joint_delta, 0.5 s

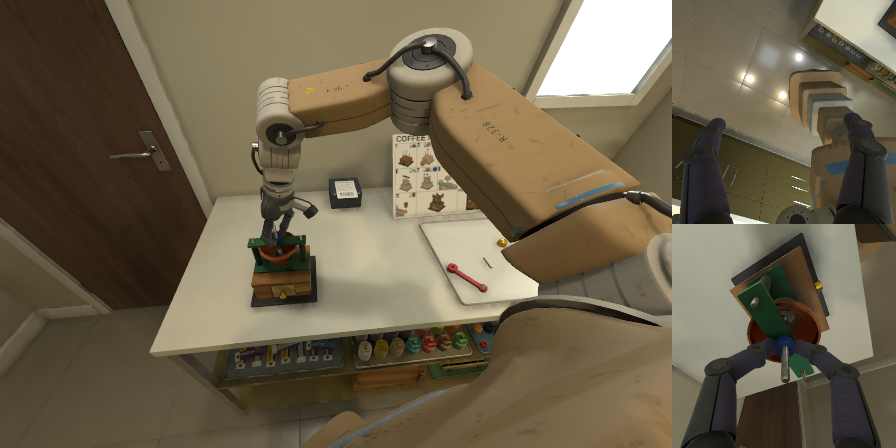R joints 112 17 -118 79 -62 18 35, 504 -175 182, 17 10 -98, -50 87 1, 17, tips 0 -16 146, 0 17 146. L joints 170 22 -142 100 -77 65 -130, 317 299 438, 0 0 -100, 0 -100 0, 126, tips 0 75 146, 0 -74 147. Torso joints 517. Base. Head -36 42. Camera 88 -48 593, 60 -44 -67, -58 -81 0

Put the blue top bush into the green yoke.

R500500500500500500500508t500495500i500505500 B500500500
